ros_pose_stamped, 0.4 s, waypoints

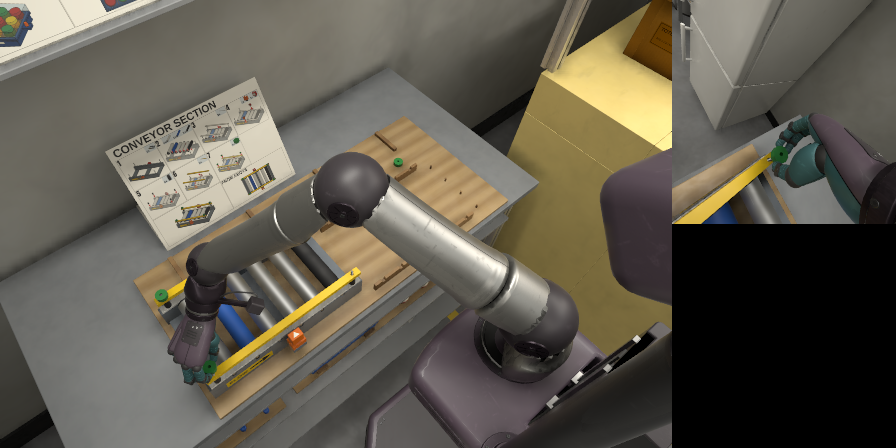R 412 436 165, -2 3 -100, -51 86 3, 19, tips 15 30 124, 24 65 125, 6 63 125, -10 43 56, -22 41 51. Base. Camera 8 417 1130, 44 -33 -83, -61 -79 -1
pose: {position: {x: 0.4119, y: 0.4357, z: 0.1653}, orientation: {x: 0.264, y: -0.964, z: -0.015, w: 0.005}}
gripper: {position: 0.0190}
thumb: {thumb_x: 0.0150, thumb_y: 0.0299, thumb_z: 0.1242}
index: {index_x: 0.0242, index_y: 0.0648, index_z: 0.1250}
middle: {middle_x: 0.0060, middle_y: 0.0630, middle_z: 0.1249}
ring: {ring_x: -0.0101, ring_y: 0.0432, ring_z: 0.0558}
little: {little_x: -0.0218, little_y: 0.0414, little_z: 0.0512}
base: {forward: 0.0000, left: 0.0000, turn_left: 0.000}

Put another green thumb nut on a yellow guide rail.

pose: {position: {x: 0.4127, y: 0.4387, z: 0.1458}, orientation: {x: 0.265, y: -0.964, z: -0.013, w: 0.003}}
gripper: {position: 0.0042}
thumb: {thumb_x: 0.0170, thumb_y: 0.0426, thumb_z: 0.1209}
index: {index_x: 0.0227, index_y: 0.0568, index_z: 0.1229}
middle: {middle_x: 0.0059, middle_y: 0.0592, middle_z: 0.1236}
ring: {ring_x: -0.0102, ring_y: 0.0435, ring_z: 0.0555}
little: {little_x: -0.0211, little_y: 0.0405, little_z: 0.0520}
base: {forward: 0.0000, left: 0.0001, turn_left: 0.000}
